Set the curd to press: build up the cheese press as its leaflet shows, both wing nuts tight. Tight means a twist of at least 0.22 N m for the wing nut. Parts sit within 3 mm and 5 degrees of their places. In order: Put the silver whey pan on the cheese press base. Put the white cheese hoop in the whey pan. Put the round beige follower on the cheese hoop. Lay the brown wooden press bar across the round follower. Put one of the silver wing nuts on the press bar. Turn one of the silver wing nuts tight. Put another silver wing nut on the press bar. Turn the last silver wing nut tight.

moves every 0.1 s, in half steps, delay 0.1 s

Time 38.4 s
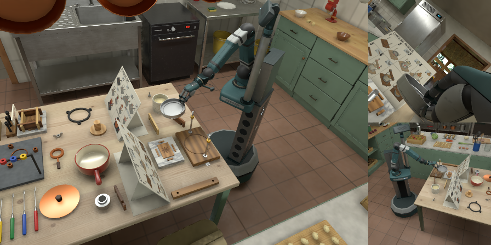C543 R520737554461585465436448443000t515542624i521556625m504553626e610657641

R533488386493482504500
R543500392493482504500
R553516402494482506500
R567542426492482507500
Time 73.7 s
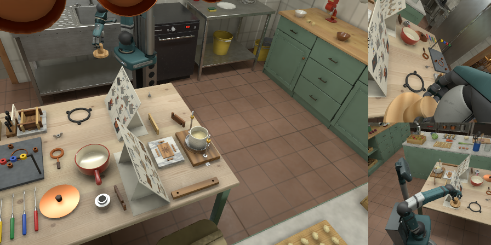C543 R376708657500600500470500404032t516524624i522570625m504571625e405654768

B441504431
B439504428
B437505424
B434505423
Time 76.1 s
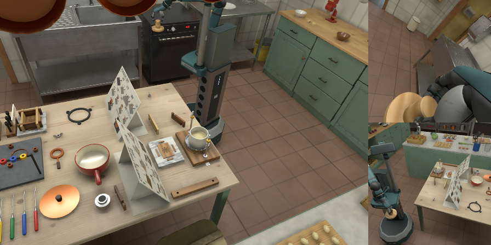C543 R466707776500600500402500520032t516524624i522570625m504571625e579654758

B437505431
B440504433
B442504436
B445503440
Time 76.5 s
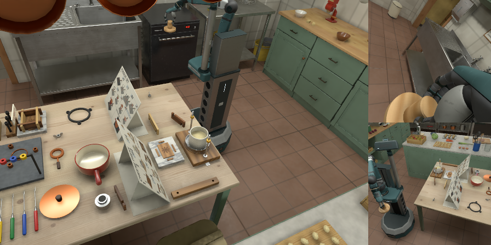C543 R490708778500600500409500541032t516524624i522570625m504571625e597654736

Rt500518495i498486496m501493498 B448503443
B452503447
R498500501 B455502450
B458502456
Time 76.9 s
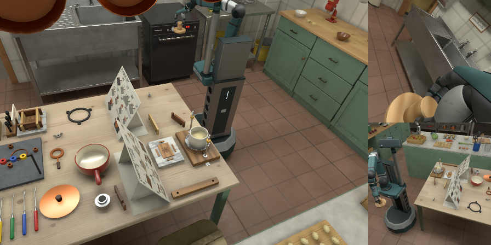C543 R510708775500600500417500556033t514523624i521570625m504571625e608654715

B462501459
B466501463
B470501468
B473501472
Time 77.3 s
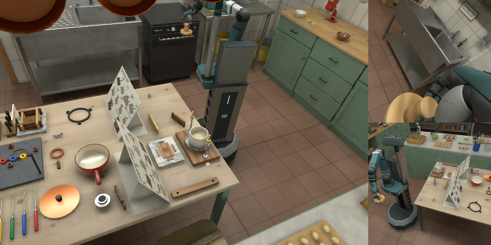C543 R523708771500600500425500566033t514523624i521570625m504571625e613654698

R500498500t502519495 B477500477
B482500482
B486500485
R500500500 B490500488
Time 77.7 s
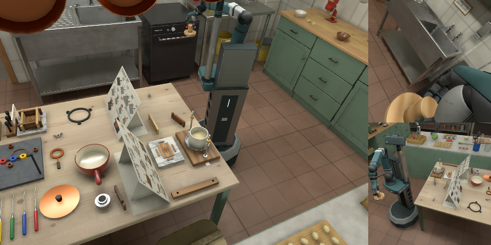C543 R530708767500600500429500571033t514523624i521570625m504571625e615654688

B494500492
B497500497
B493500506
B485500518
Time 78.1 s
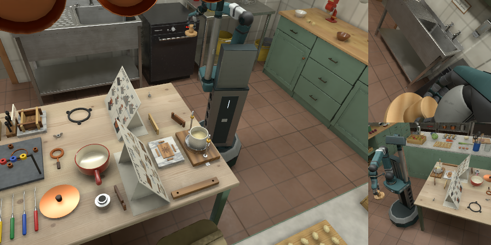C543 R531708766500600500430500572033t514523624i521570625m504571625e616654685

B474499532
R500496496 B465498546
R499498498 B456497557
B448497565
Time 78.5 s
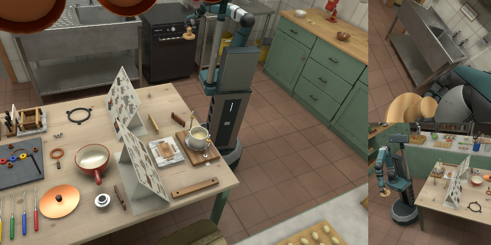C543 R526708748500600500424500565033t514523624i521570625m504571625e617654676

B442496572
R503498496t503519495 B437495579
B433494584
B431494584
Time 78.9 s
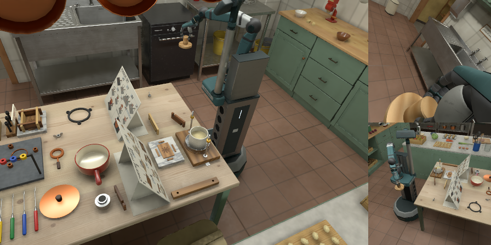C543 R519708706500600500412500548033t515523624i521570625m504571625e623654656

R502498499 B431494583
B431494582
B434494579
B438495573
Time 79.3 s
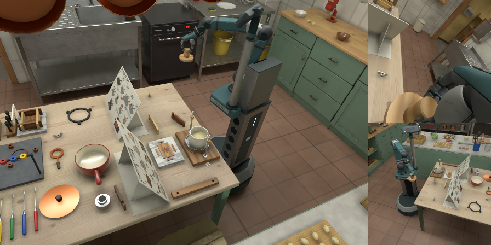C543 R523708657500600500403500526033t515523624i521570625m504571625e636654634

B443496565
B450496558
B458497550
R499500503 B466498538
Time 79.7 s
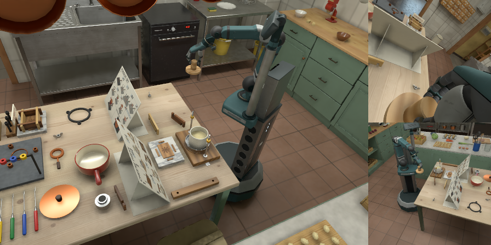C543 R535708620500600500400500507033t515523624i521570625m504571625e651654618

B476498526
B486499516
B497499508
R497500504 B509499512
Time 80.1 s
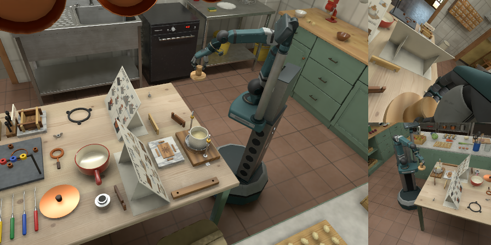C543 R541708607500600500400500500033t515523624i521570625m504571625e658654611

B522499527
R498500501 B534500546
R497500499 B545502563
B554503573
